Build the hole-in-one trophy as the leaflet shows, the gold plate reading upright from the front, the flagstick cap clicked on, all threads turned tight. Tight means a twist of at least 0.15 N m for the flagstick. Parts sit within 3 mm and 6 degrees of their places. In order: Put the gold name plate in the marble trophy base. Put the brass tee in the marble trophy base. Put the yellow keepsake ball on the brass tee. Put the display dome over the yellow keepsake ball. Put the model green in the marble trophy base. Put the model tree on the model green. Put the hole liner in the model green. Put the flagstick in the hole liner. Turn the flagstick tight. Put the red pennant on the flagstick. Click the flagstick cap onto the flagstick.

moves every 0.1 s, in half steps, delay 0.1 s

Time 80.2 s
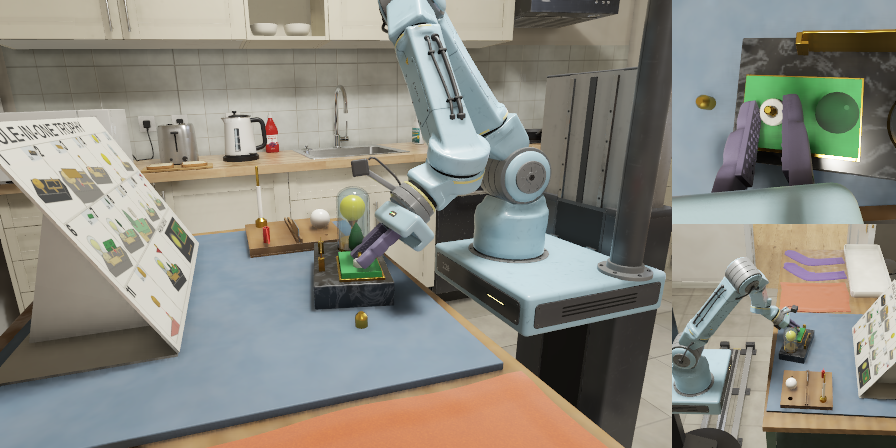C515 R505552393426563478472500596018e534456454

R500502503
hold
hold
hold
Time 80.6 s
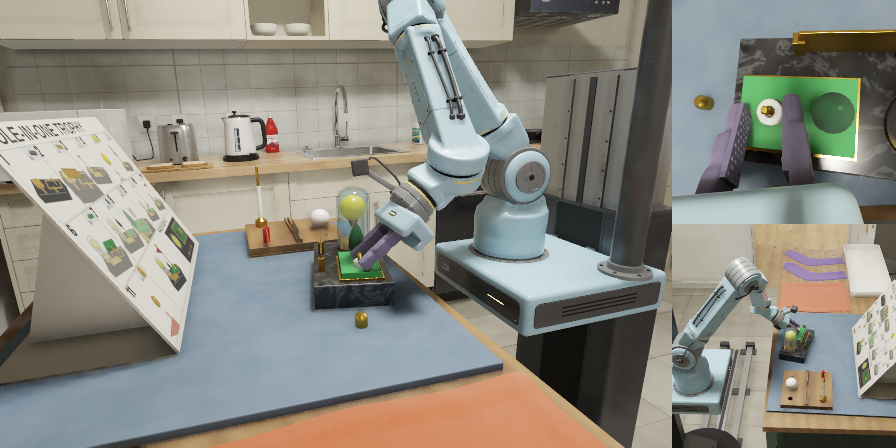C515 R505552394426563478472500596027e534456455

R501498502
R505494504
R516482508
R526466511
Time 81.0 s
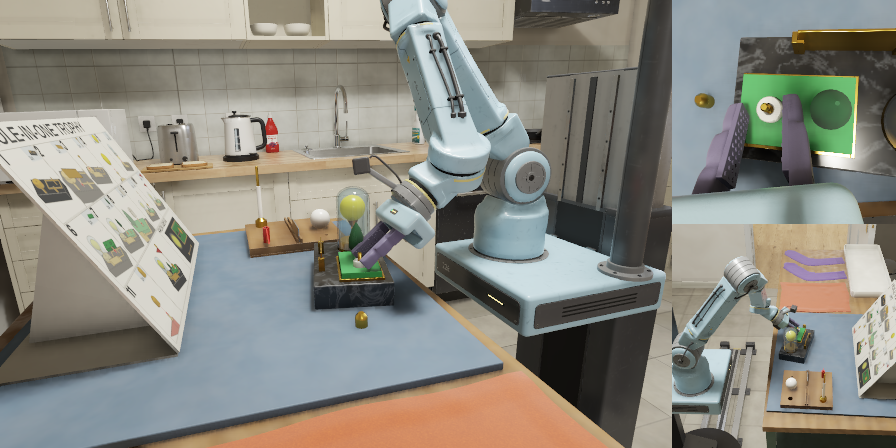C515 R508549395426563478472500596028e536454456

R523436510500502500500
R508412514500506497496e587444549
R487410532503516490500e591450557
R467422553504528485500
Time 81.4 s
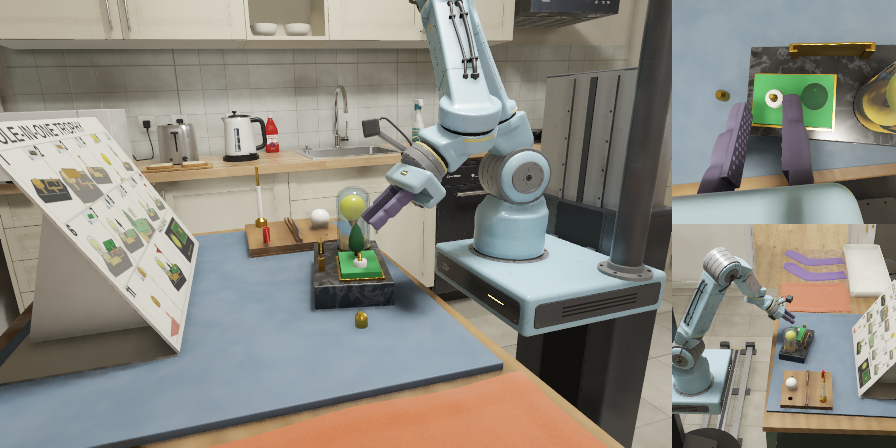C515 R509534399427566483477500597024e553444465

R452442572501538479500
R445466587499546473500
R438482597499554468500e494500535
R440490596497554470500e469510536
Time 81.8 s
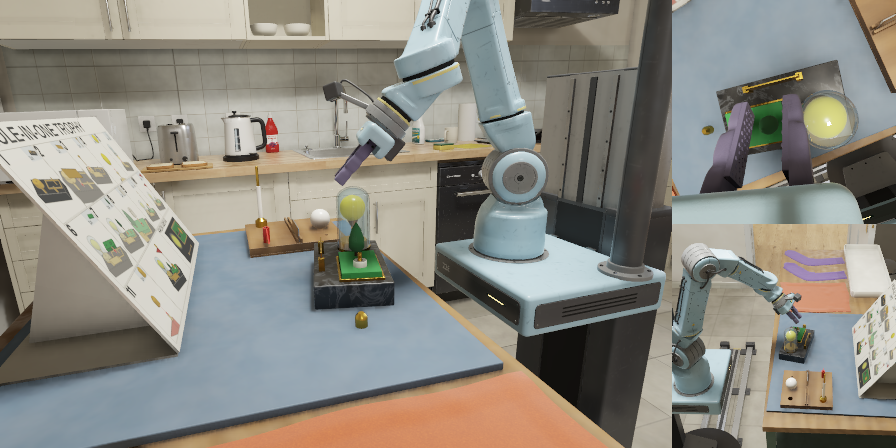C515 R497525416439579506510501599024e561440473

R438494597494554469500
R441494595491552472500
R442492592488552474500
R440490593485554474500
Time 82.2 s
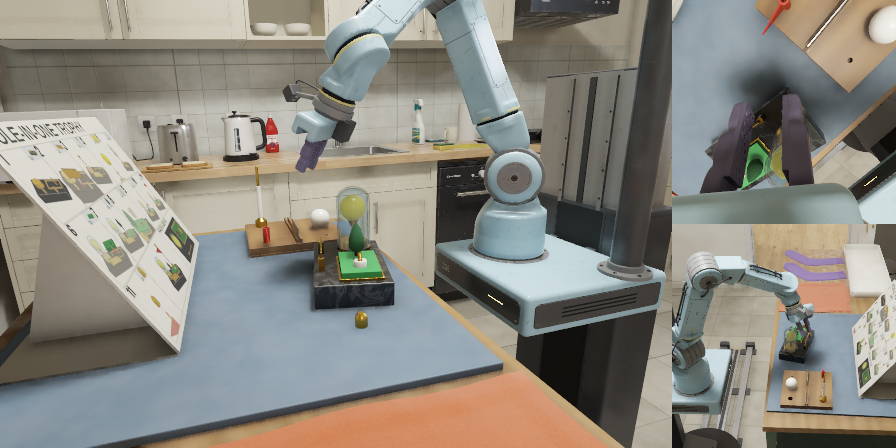C515 R484524437463591519548501588024e553443481

R439490594482556473500
R439492592480554477500e450532550
R438492590478554481500e450534553
R438492590477552483500e453536551
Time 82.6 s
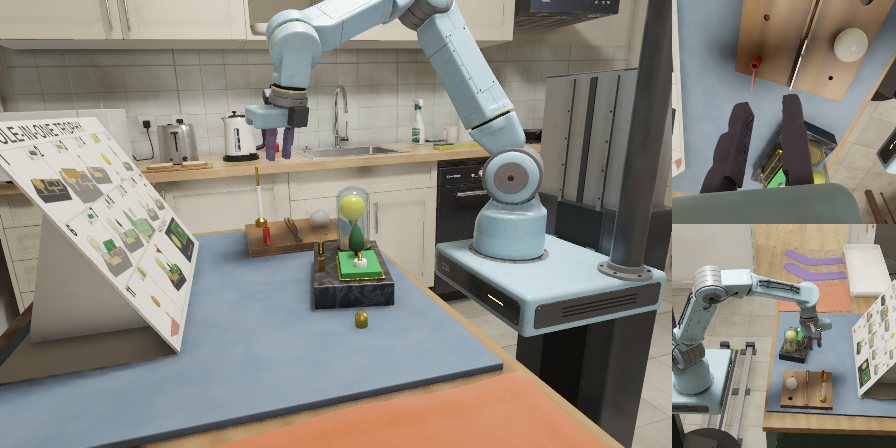C515 R470521457488598515580501561024e542450492

R442498582476550485500e457538545
R446506574479546489500e460540543
R460516553484534492500
R479524529490518497500
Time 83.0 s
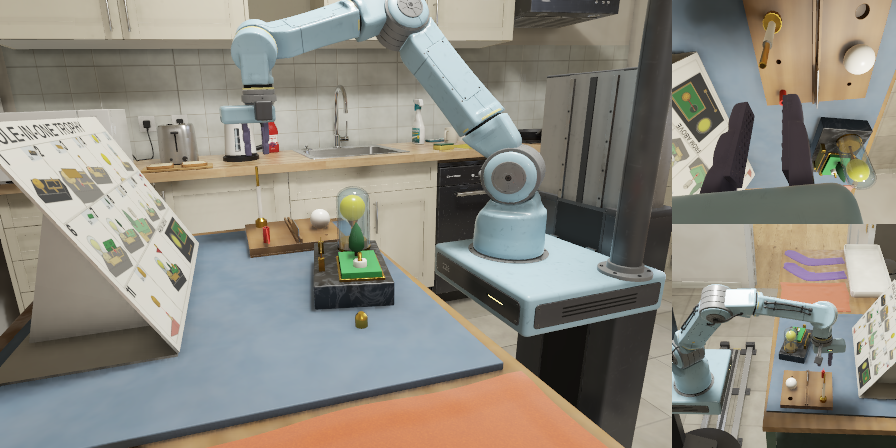C515 R459522472500600501595500532024e534458501

R493518510
R496506505500502500500
hold
hold
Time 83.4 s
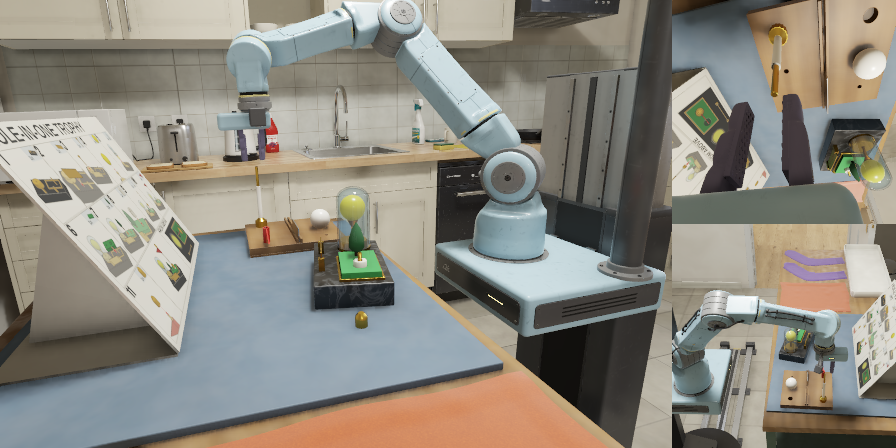C515 R458524473500600500596500528024e533459502

R502516499
R502532499
R500542500
R500544500
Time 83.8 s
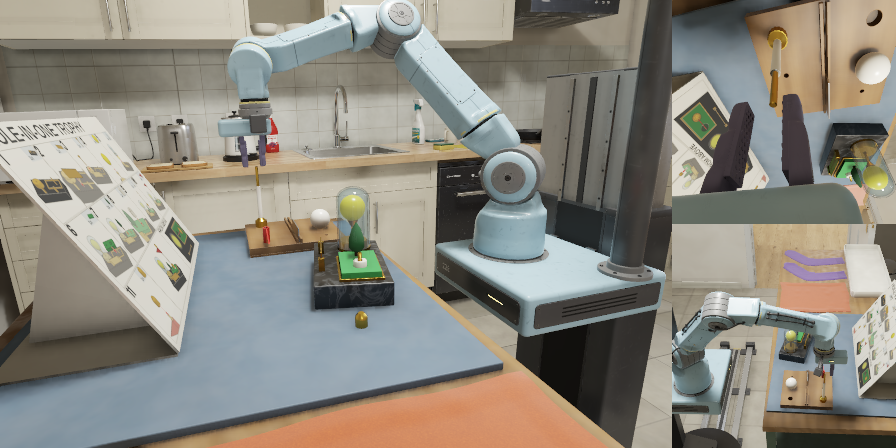C515 R458530473500600500596500529024e531460503

R502542499
R502538499
R500534500
R498532501
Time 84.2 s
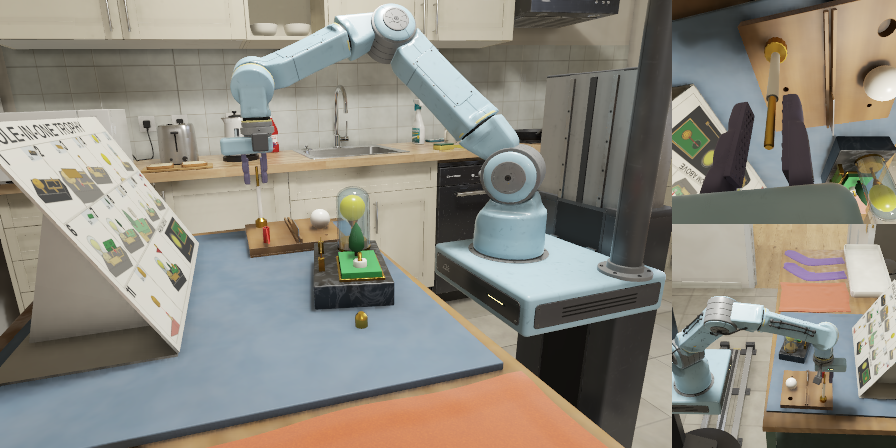C515 R458539473500600500596500529024e529463504

R497524500
R496516498
R496508498
hold
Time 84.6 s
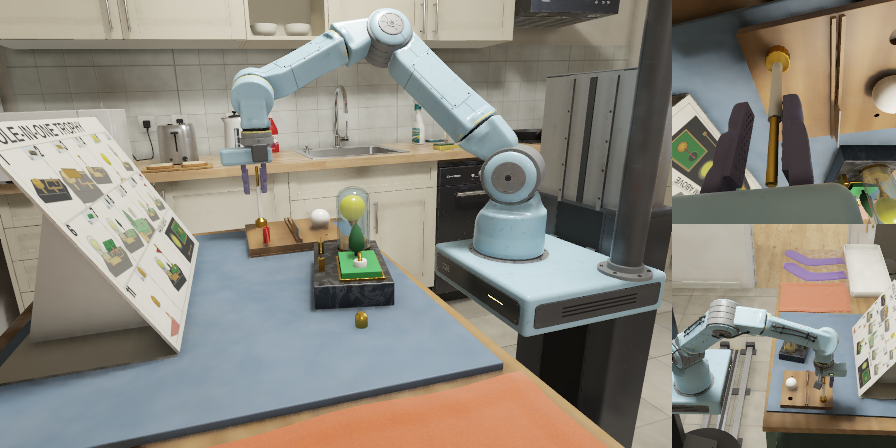C515 R457543473500600500596500529024e527464504

hold
R499500498500500500476
hold
R500500500
hold
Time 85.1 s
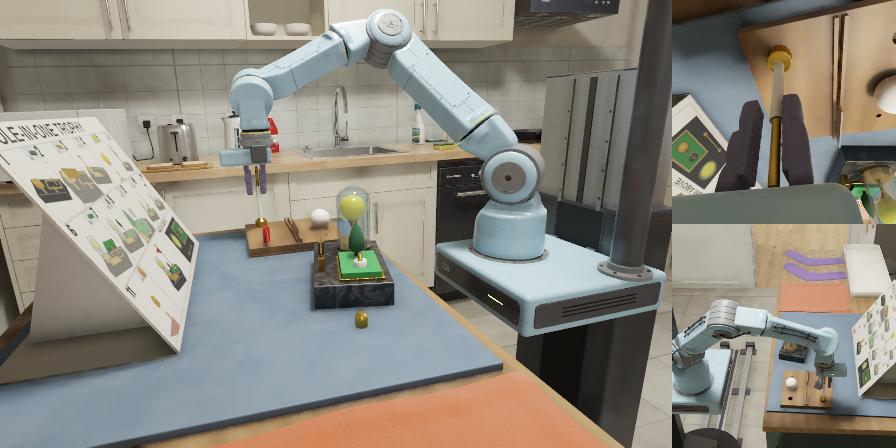C515 R457543473500600500596500528009e527465504

hold
hold
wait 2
R500478500
R502456499500498500500
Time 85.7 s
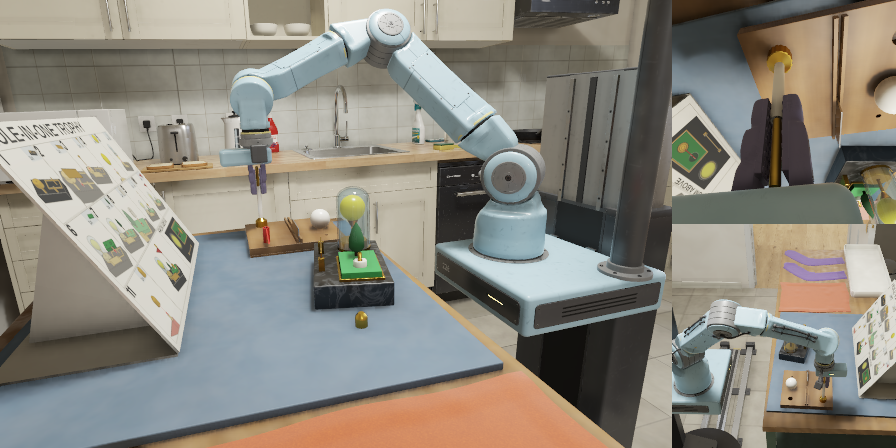C515 R457542473500600500596500529009e528464504

R506440491500494500500
R511436479500486500500e518480491
R526440458500470500500
R537450439500456500500
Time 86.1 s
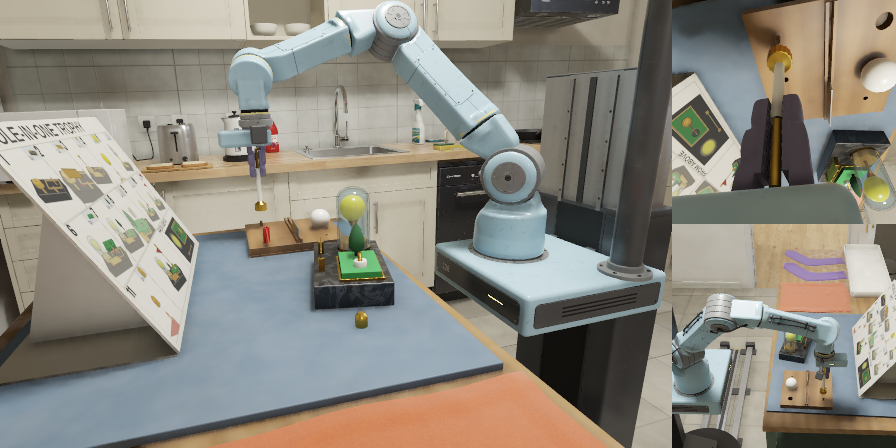C515 R459529469500600500593500537009e532459502

R543468425500446500500
R548480418499438498500
R552486413499436498500
R552490413500436500500
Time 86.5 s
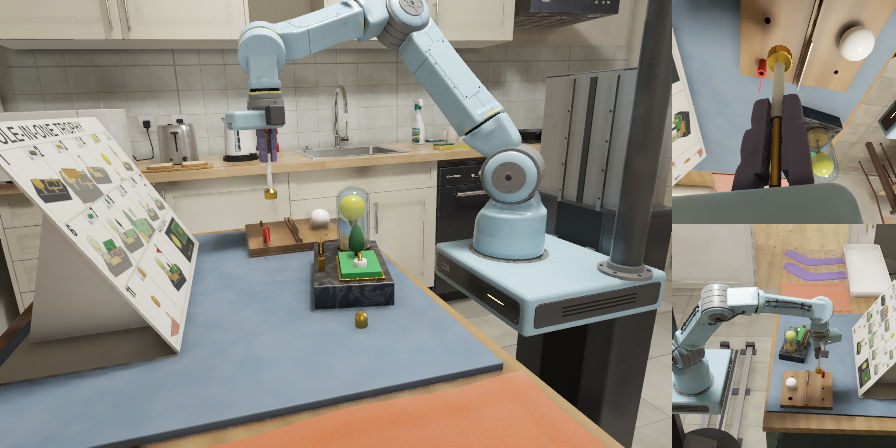C515 R469523453500600500570500572009e536455496

R554490412500436500500e503494480
R553490415500438500500
R552490416499438498500
R552490413499436498500
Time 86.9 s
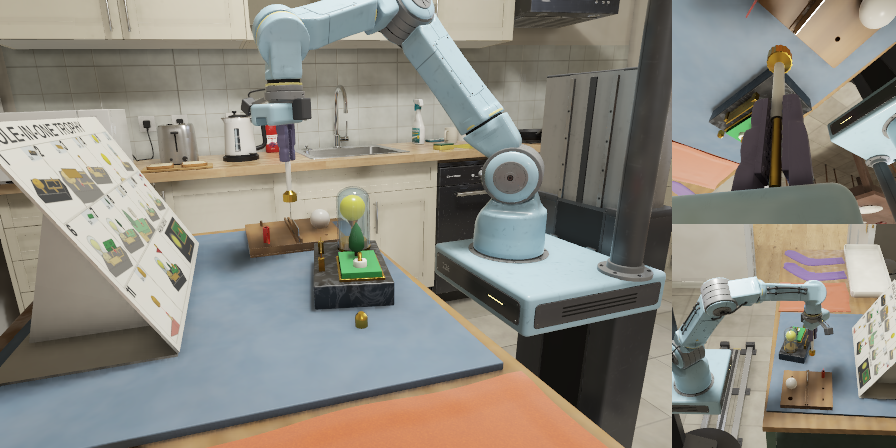C515 R482521432500600500522500598009e536454491

R552490413498436501500
R550490414498436501500
R554490412500436500500
R552492413500438500500e477512460
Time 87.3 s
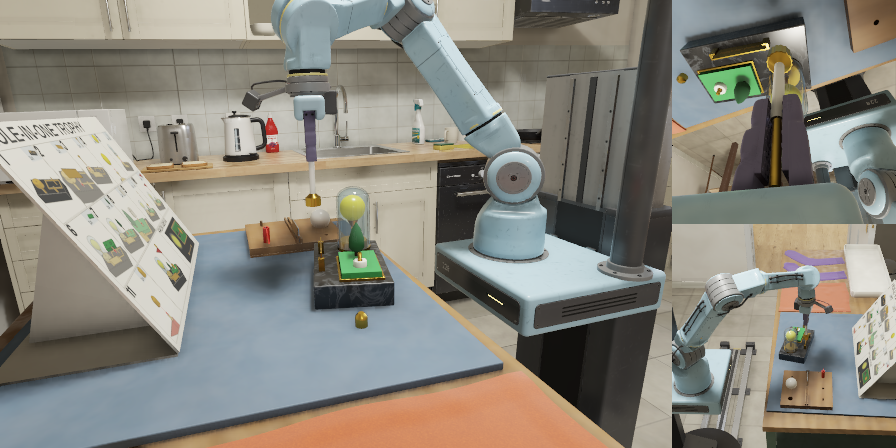C515 R492519416500600500479500598009e534454483

R550496414499438498500
R550506417499438498500
R542524430500450500500
R532540446500462500500
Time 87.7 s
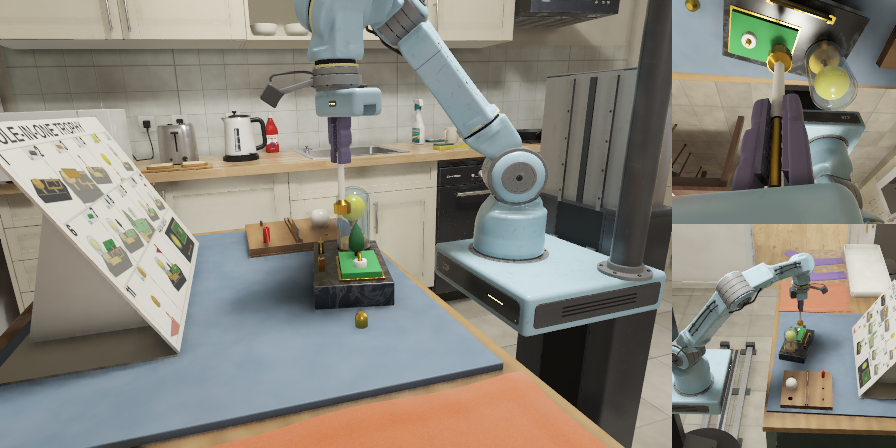C515 R505520396500600500435500576009e529457473

R517546470500478500500
R507540490500492500500
R502522499
R500506500
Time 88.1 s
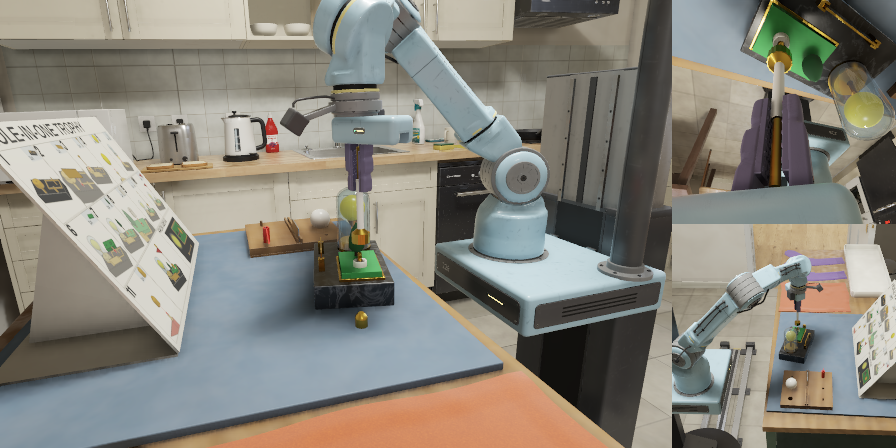C515 R507528392500600500428500569009e525461470

hold
hold
hold
R498500501
R498502501
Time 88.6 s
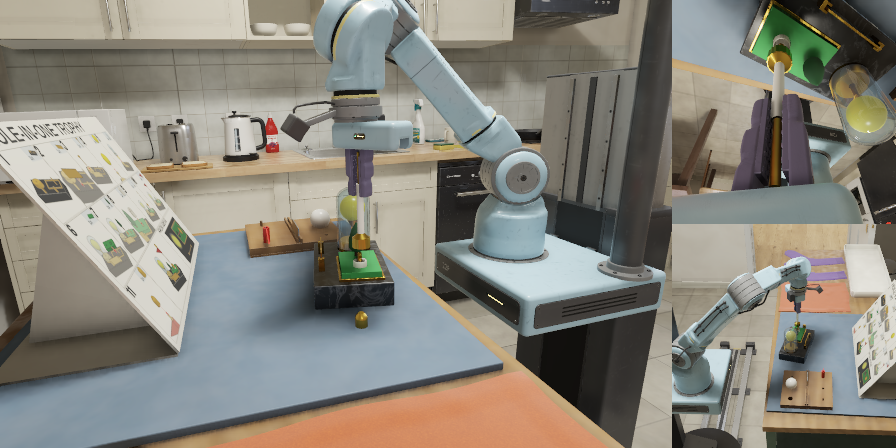C515 R507528392500600500428500569009e525461470

hold
R500502500
R500506500
R500510500
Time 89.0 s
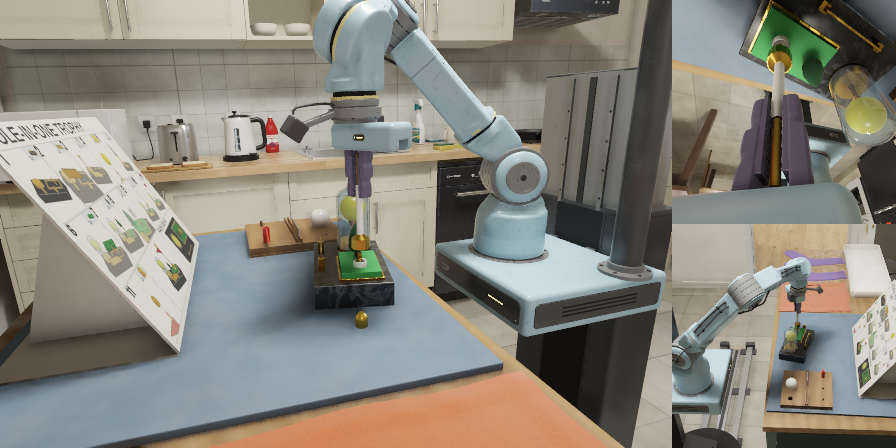C515 R507529392500600500428500569009e525461470

R500512500
R500512500
R500512500
R500512500500498500500
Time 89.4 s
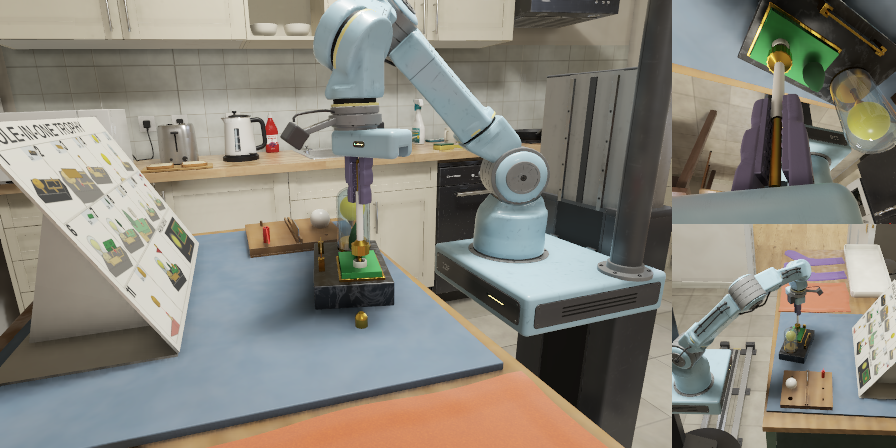C515 R507531392500600500428500569009e524462470

hold
hold
hold
R501502502500504500500
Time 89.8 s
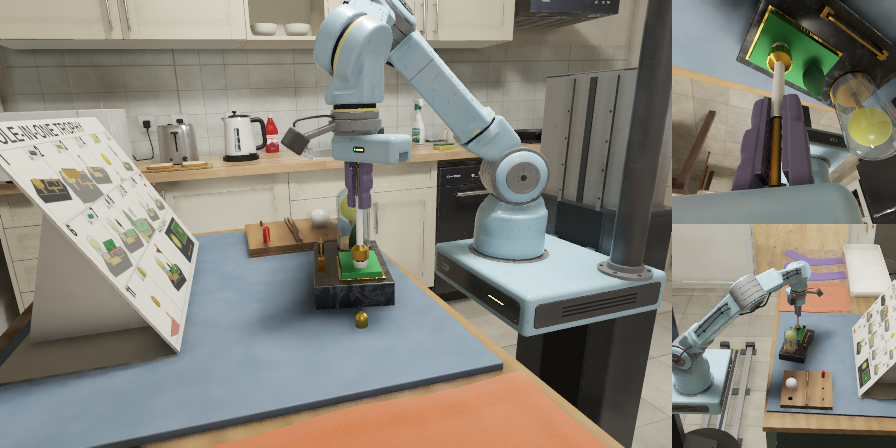C515 R507532392500600500427500569009e524462470

R501502502500522500500
R501502502500544500500
R501500502500560500500
R504500502500566500500
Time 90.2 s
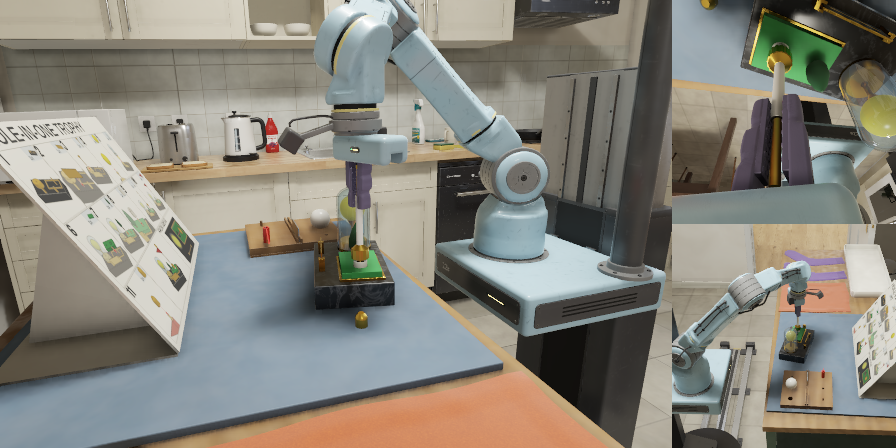C515 R507532392500600500455500589009e526460469

R504500502500568500500
R501500502500568500500
R501500502500568500500
R503500500500568500500
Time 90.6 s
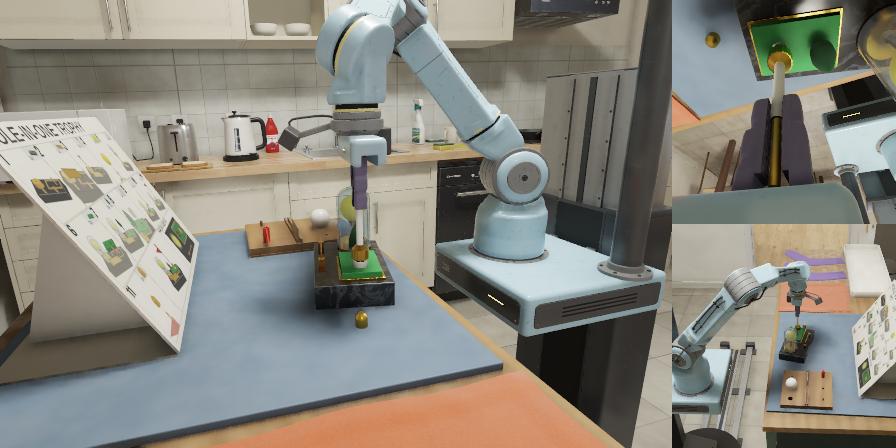C515 R507532392500600499498501600009e530457467

R503500500502570499500
R501500502502570499500
R501500502500568500500
R501500502500568500500
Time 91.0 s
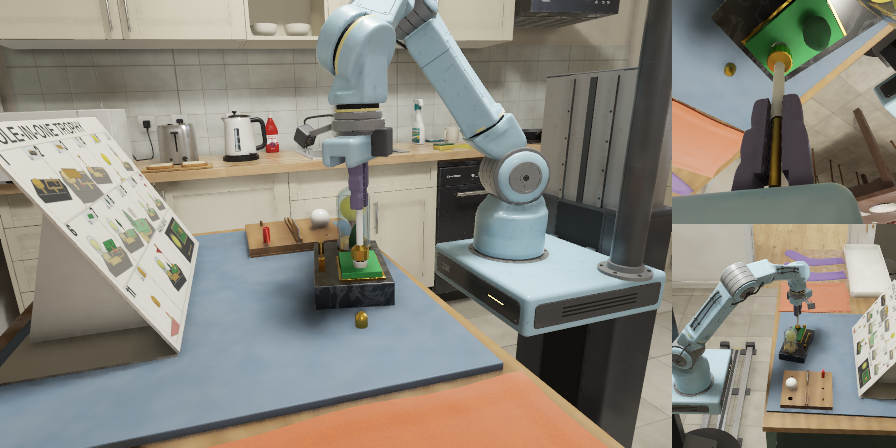C515 R508532392500600499548500588009e534454465

R501500502500568500500
R501500502502568499500
R500500500502570499500
R500500500503570500500
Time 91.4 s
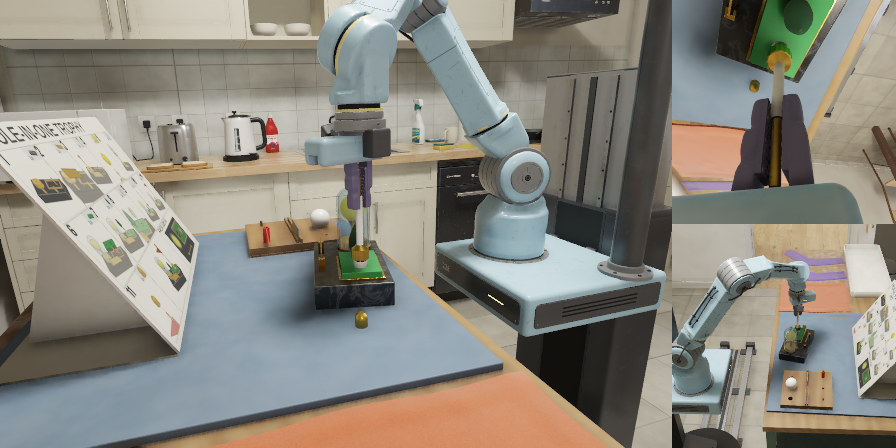C515 R508532391501600499585500552009e538452462

R500500500503568500500
R500500500500568500500
R498500501500568500500
R498498501502568499500
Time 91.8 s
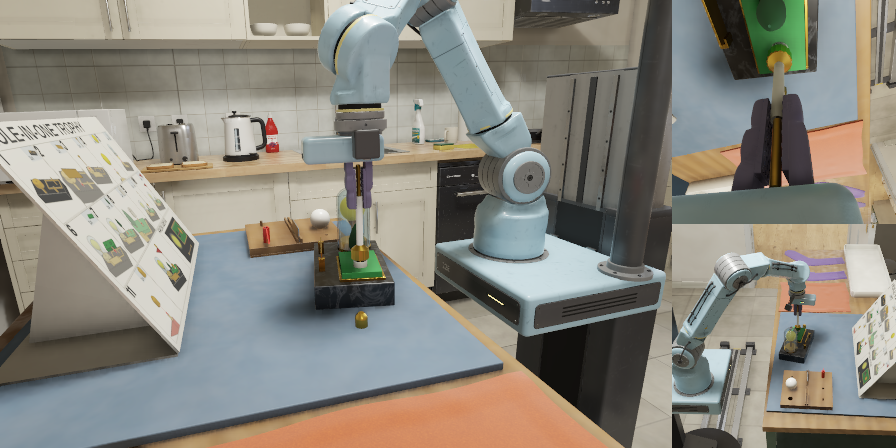C515 R508533391500600499600500504009e541450459

R500498500502568499500
R500498500502570499500
R498498501502570499500
R500498503502570499500
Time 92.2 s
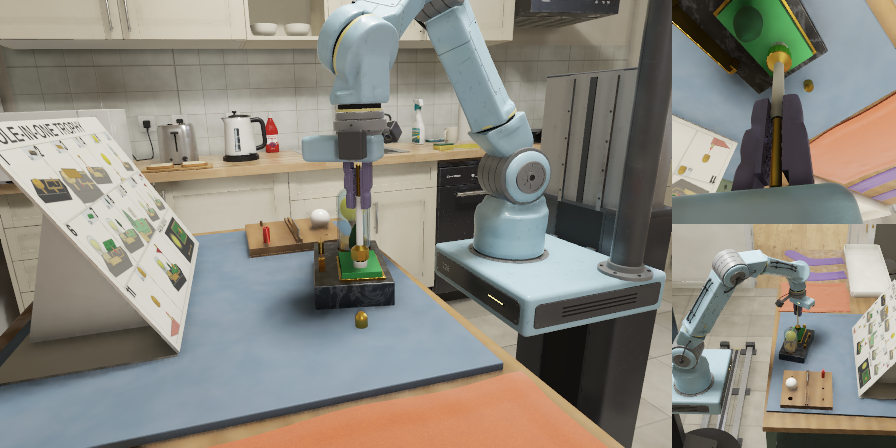C515 R508533390500600499589499454009e545449456

R501498502502568499500
R501498502502568499500
R501498502500568497500
R500498500500570497500
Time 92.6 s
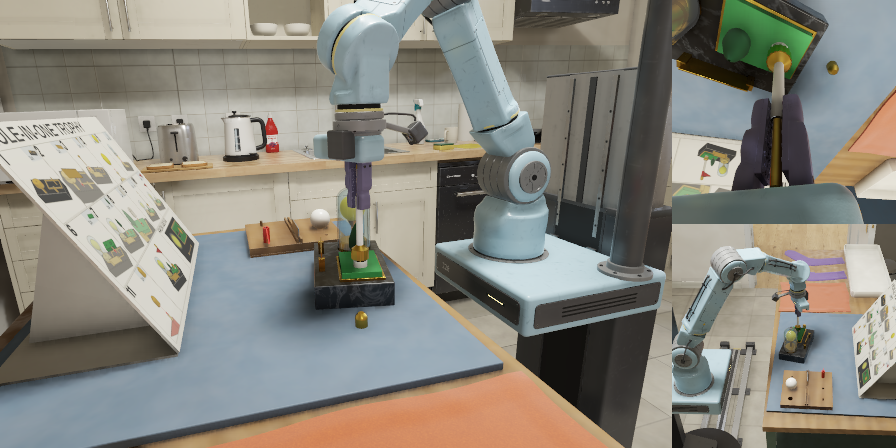C515 R508533390500600499549499413009e548448454

R500498500500570497500
R501498502502568499500
R501498502502568499500
R500498500502568499500
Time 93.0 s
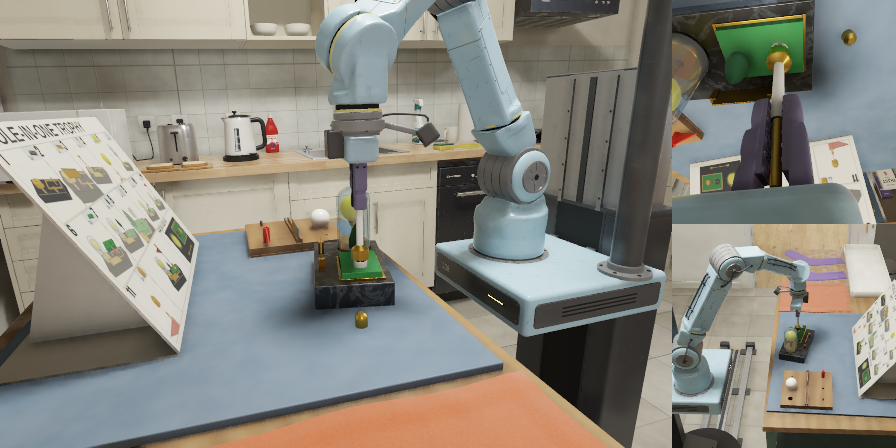C515 R507533390500600499506499400009e550448451

R500500500502570499500
R500500500502568499500
R501498502500568497500
R501498502500570497500
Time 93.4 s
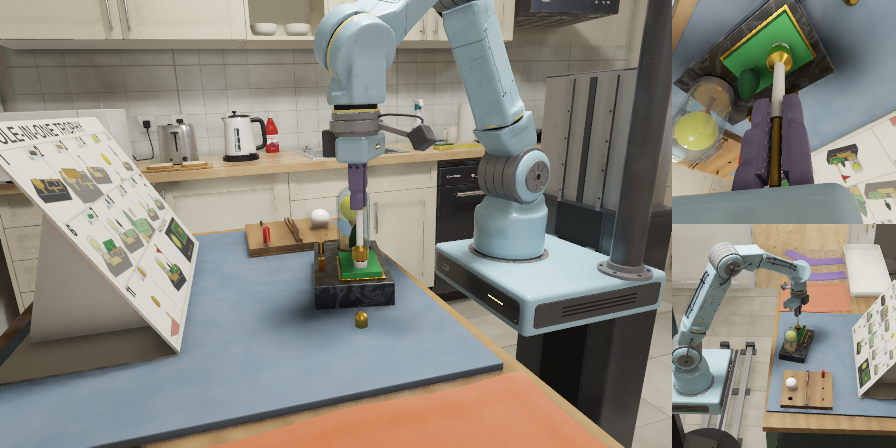C515 R507533390500600500455500411009e552447449

R503498500502568499500
R503498500502568499500
R500498500502568499500
R503498500502568499500
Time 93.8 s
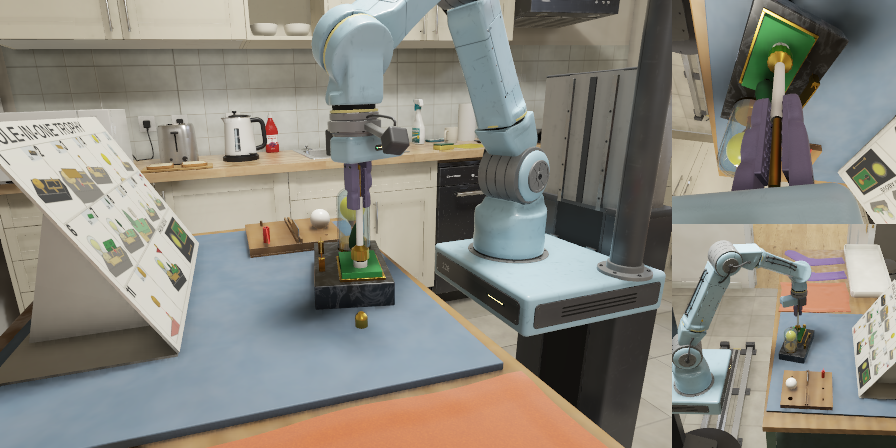C515 R507533390501600500417501444009e554447446

R503500500502568499500
R503500500502566499500
R503500500502568499500
R503500500500568497500
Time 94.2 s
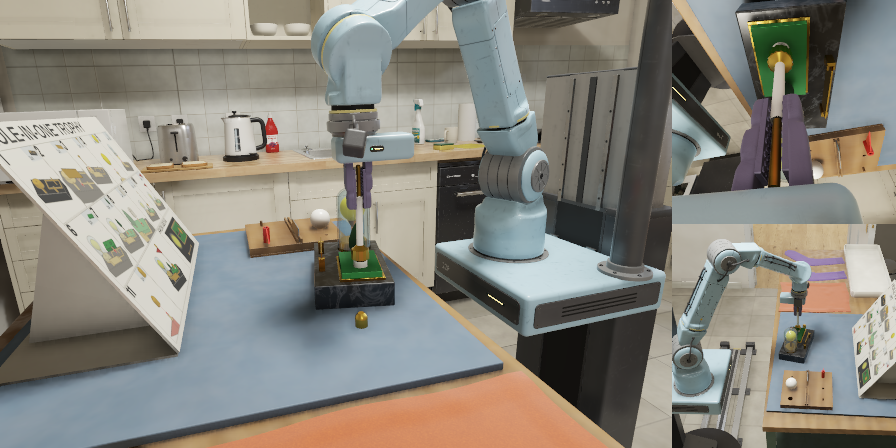C515 R506533391501600500400501492009e556447444

R503500500500568497500
R503500500500568497500
R503500500500568497500
R502500499502568499500
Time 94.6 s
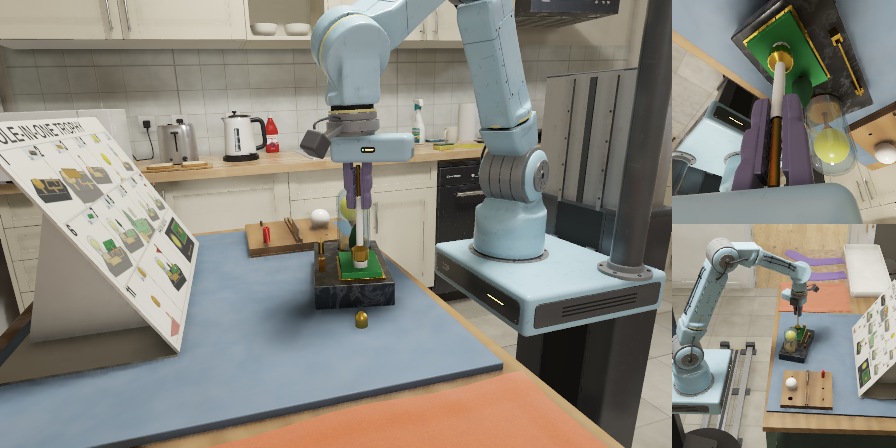C515 R507533392502600500412502548009e558447443

R502500499502564499500
R502500499502560499500
R502500499499542498500
R500500497499518498500
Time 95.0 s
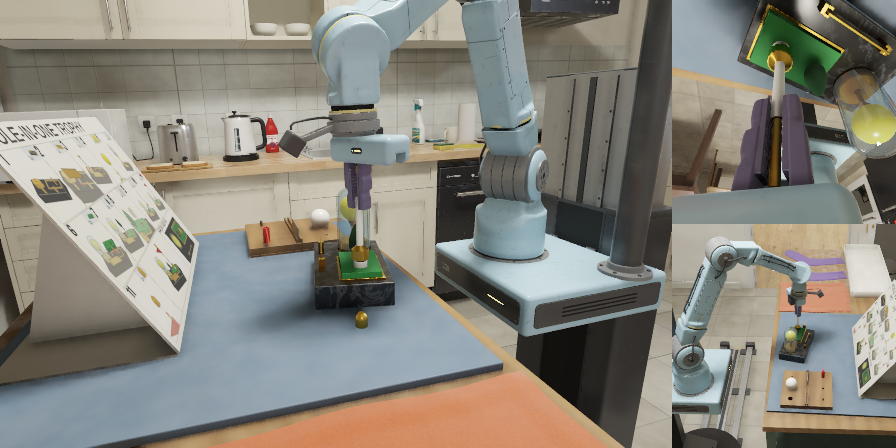C515 R507533392503600500436502577009e560447441

R500500497
hold
hold
R500500497500500500510
R500500497500500500508
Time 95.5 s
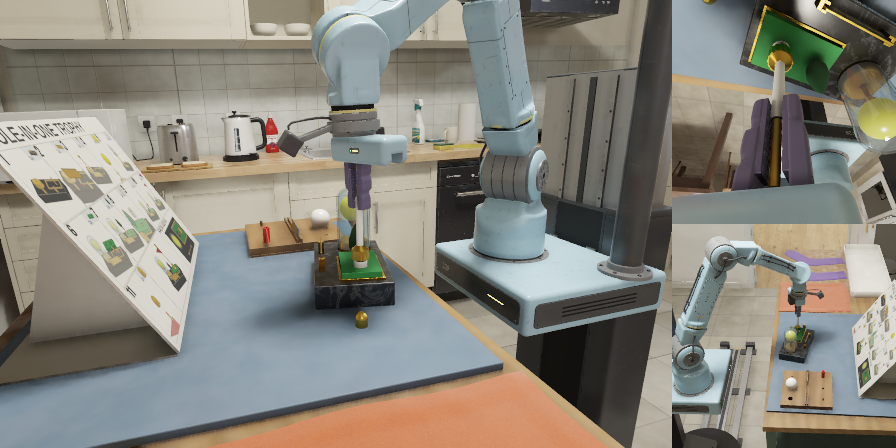C515 R507533392502600500437501578009e560447441

hold
hold
R499500498499486498500
R497502500499464498500
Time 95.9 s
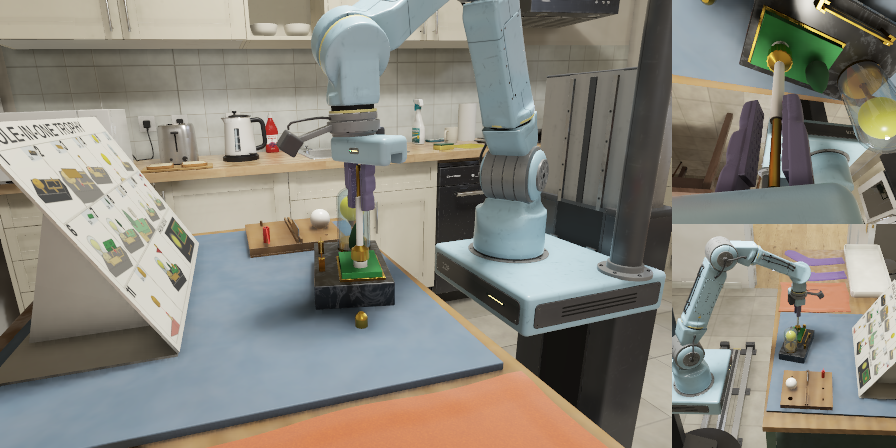C515 R507533392503600500434502575017e560447441

R496502498498436501500
R495500496498408501500
R495500496500392500500
R496500495500390500500
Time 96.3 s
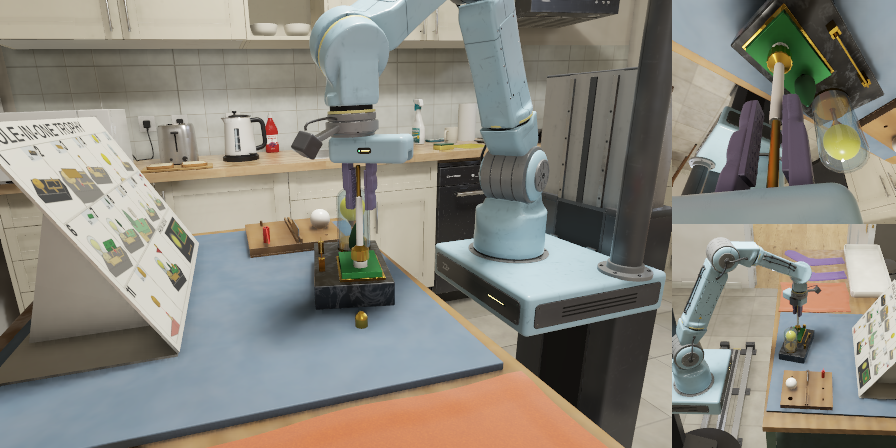C515 R506533391502600501403502523017e557447442

R501500494500388500500
R501500494500388500500
R502500493500388500500
R504500495500390500500
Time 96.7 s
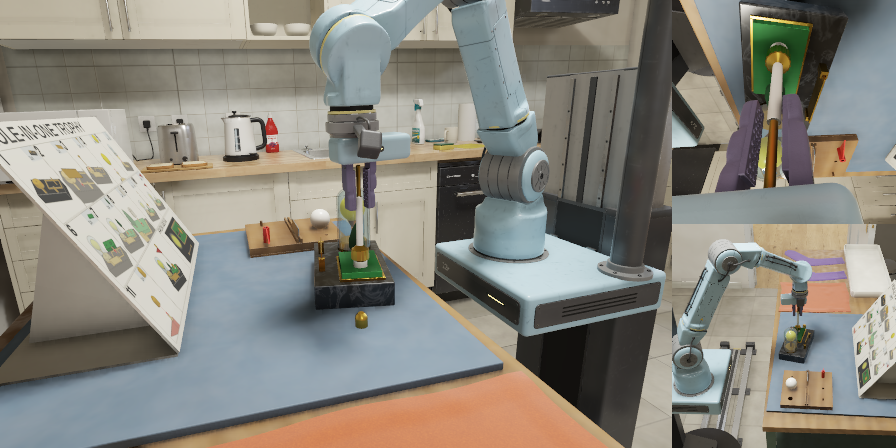C515 R506533390500600501425501434017e554448445

R505500496498392501500e485500519
R505500496498390501500
R506500498500388500500
R509500498500390500500
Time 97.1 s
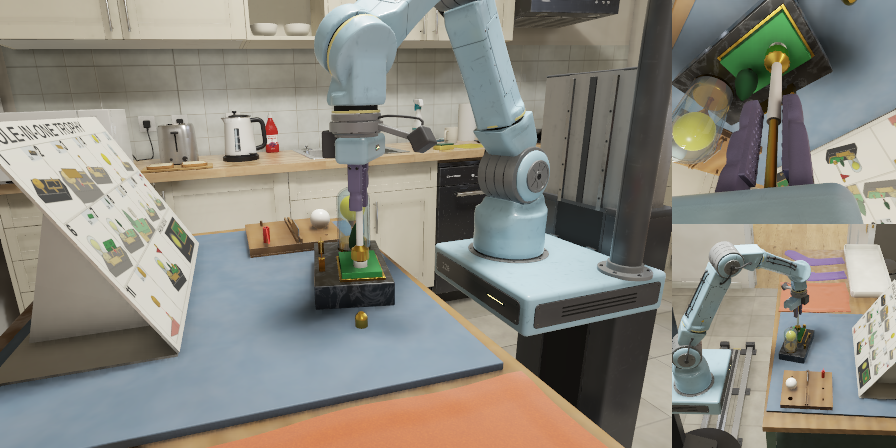C515 R507533389499600500498500400017e551448449

R507500502500390500500
R505500504500392500500
R507500502500396500500
R505500504500394500500
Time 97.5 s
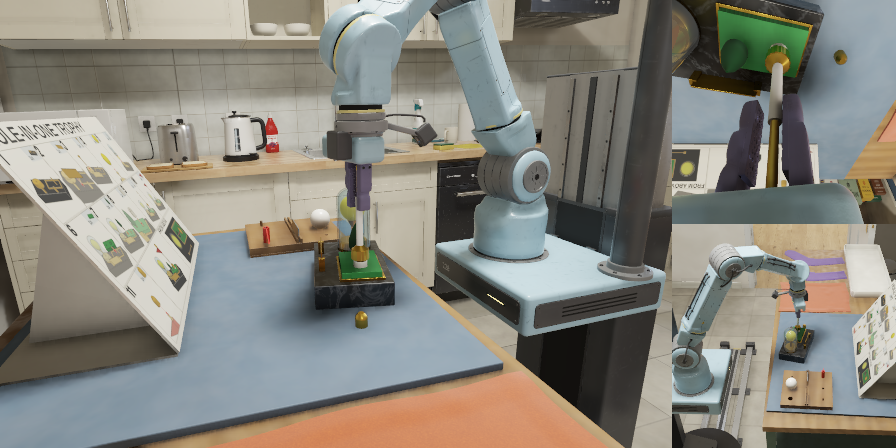C515 R509533390499600499564500423017e549448452

R504500505500394500500
R502502506500392500500e478506524
R502500506500394500500
R500500507500396500500
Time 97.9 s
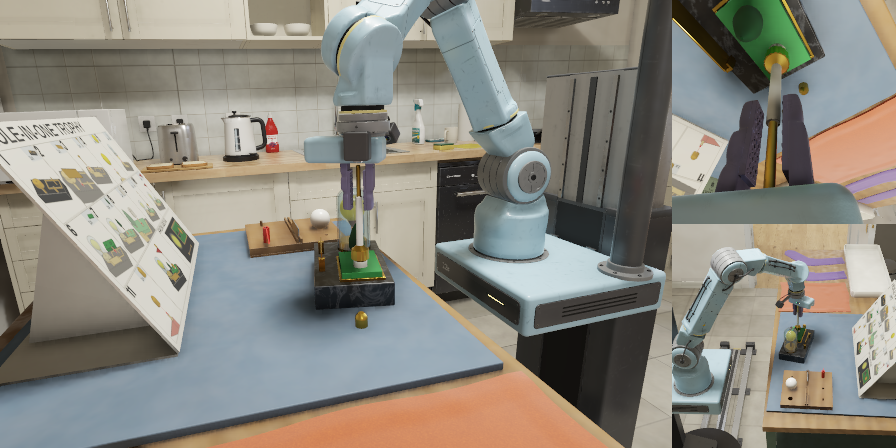C515 R509533391500600499600500502017e545449457

R499500506500396500500
R498500507500396500500
R498500507500394500500
R496500505500392500500e470516523
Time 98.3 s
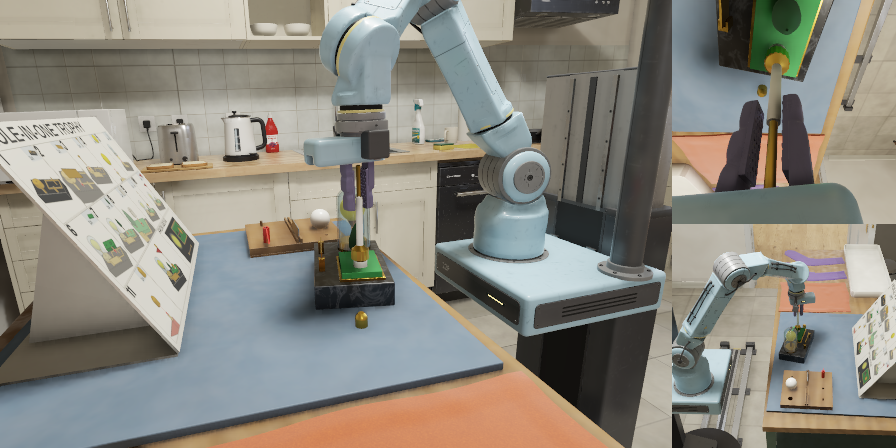C515 R509533392500600499576500565017e541451461

R494502505500392500500
R492500503500394500500
R494500499500394500500
R493500498500394500500
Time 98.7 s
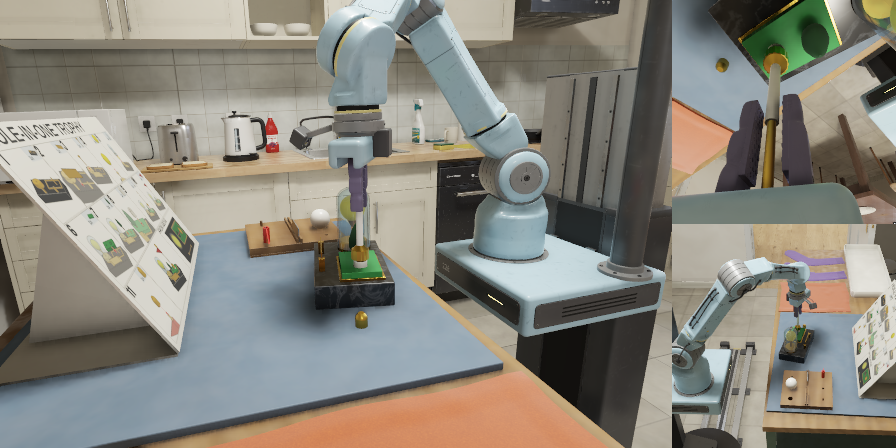C515 R508533393500600500505500600017e534454465

R494502499500396500500e459528521
R496500498498408501500e454532522
R496500495498430501500
R501500494500458500500
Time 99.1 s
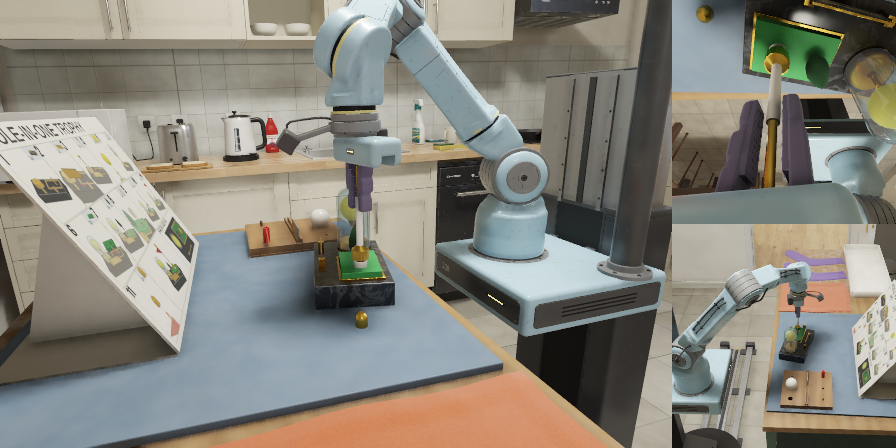C515 R507533392500600499439500579017e526460469

R500500497502484499500
R500502500
hold
R500500500500500500483
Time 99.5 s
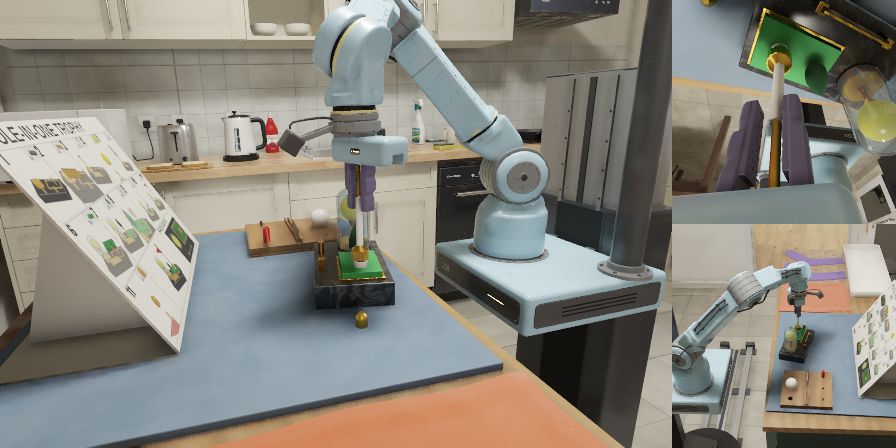C515 R507533392500600500436500577017e526460468

R500500500
hold
hold
R500500500500502500500
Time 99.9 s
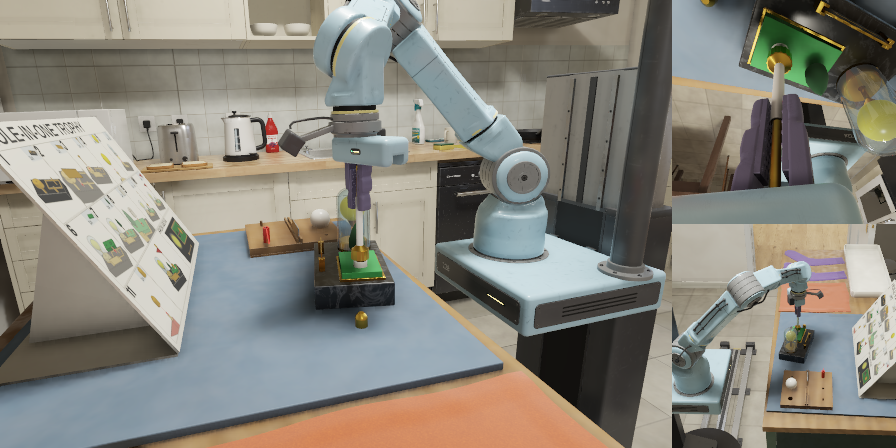C515 R507533392500600500436500577009e526460468

R501500502500516500500
R501500502500536500500
R501500502500554500500
R503500500500564500500
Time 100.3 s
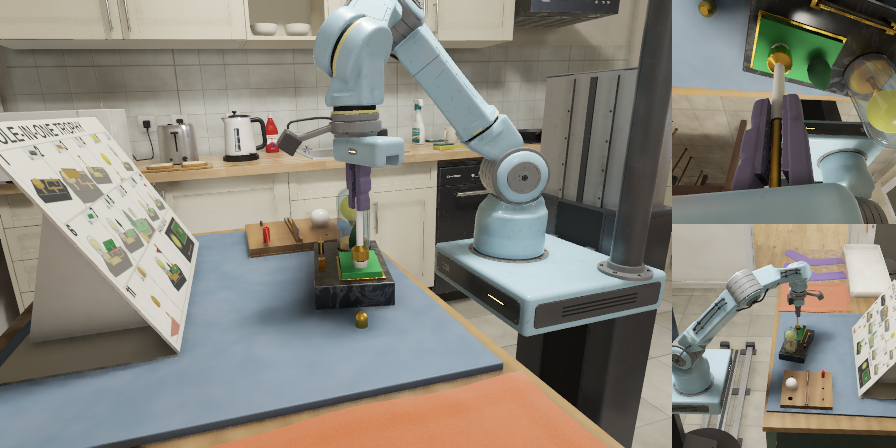C515 R507533392500600500462500593009e528459468

R503500500500568500500
R503500500500568500500
R503500500500566500500
R502500499500566500500
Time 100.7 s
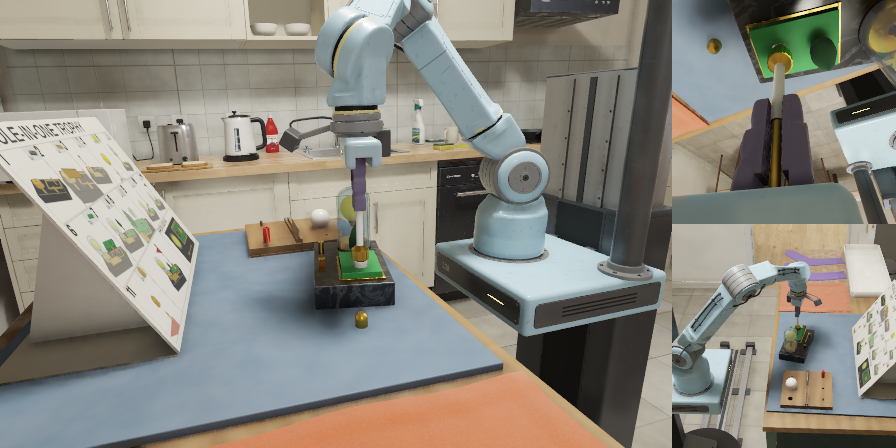C515 R508533392500600499512501599009e532456466

R502500499501568502500
R502500499501566502500
R502500499500566500500
R502498499502566499500
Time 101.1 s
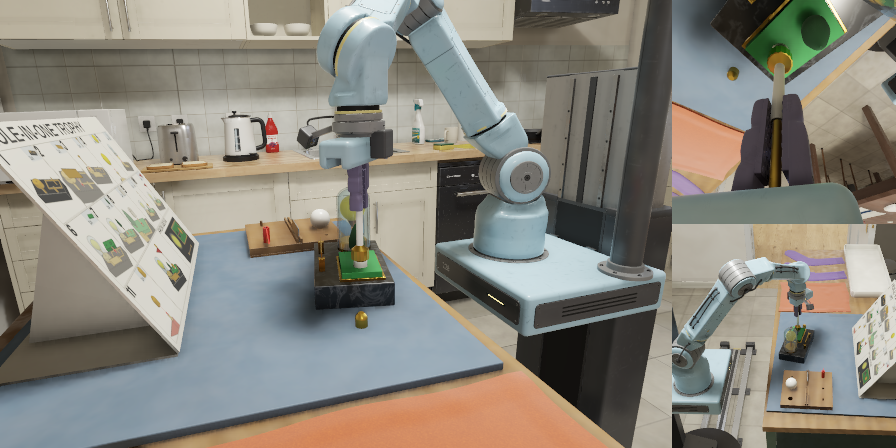C515 R508533392500600500559500581009e536453463

R502498499502568499500
R500498500500566500500
R500498500500566500500
R499498498502566499500
